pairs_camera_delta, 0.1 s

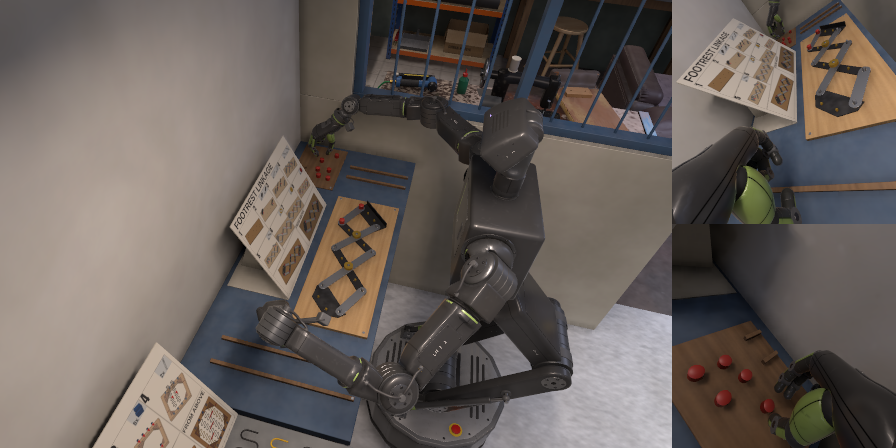R -52 -274 1810, -4 70 71, -99 4 -10, 24, tips 15 27 124, 24 66 125, 6 66 125, -10 40 66, -21 39 59. L -132 267 1174, -4 70 71, 17 71 -69, 18, tips 17 -24 106, 17 -70 108, 6 -43 74, -10 -40 66, -21 -39 60. Base. Camera 1950, 4 -70 -71

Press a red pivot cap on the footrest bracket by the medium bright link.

R: position x=-1 y=+16 z=+12 rotation rx=-0.2 ry=-0.3 rz=+0.3 grip=+1 thumb thumb_x=-1 thumb_y=-1 thumb_z=+0 index index_x=+0 index_y=+1 index_z=+0 middle middle_x=+0 middle_y=+0 middle_z=+0 ring ring_x=+0 ring_y=+0 ring_z=+0 little little_x=+0 little_y=+0 little_z=+0 | L: position x=+0 y=+0 z=+0 rotation rx=+0.1 ry=+0.1 rz=-0.1 grip=+1 thumb thumb_x=+0 thumb_y=+1 thumb_z=+0 index index_x=+0 index_y=-1 index_z=+0 middle middle_x=+0 middle_y=+0 middle_z=+0 ring ring_x=+0 ring_y=+0 ring_z=+0 little little_x=+0 little_y=+0 little_z=+0 | base forward=+0 left=+0 turn_left=+0.0
